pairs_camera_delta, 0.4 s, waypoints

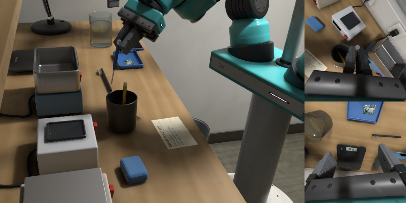R -150 -330 1140, -5 86 50, 54 45 -71, 94. L -67 -129 807, -58 80 -16, -79 -50 35, 7. Camera 1358, 5 -86 -50

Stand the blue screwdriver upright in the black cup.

R: position x=+0 y=+0 z=+0 | L: position x=-10 y=+4 z=-4 rotation rx=-6.3 ry=+4.4 rz=-6.9 grip=-7
